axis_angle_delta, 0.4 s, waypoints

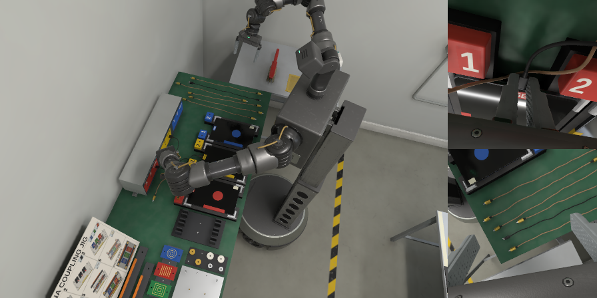R 483 -292 362, -1 34 -94, 100 0 -1, 110. L 414 393 42, -33 -9 -94, 26 -97 0, 11. Base. Camera 10 875 1475, 22 -46 -86, -87 -50 5

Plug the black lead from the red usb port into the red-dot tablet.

right position: -0.3 -0.1 0.1; rotation: 0.50 -0.87 -0.03 0.2
left position: 0.0 0.1 0.0; rotation: -0.23 0.97 -0.06 1.4; gripper: 0.0
base: -0.1 0.0 0.1
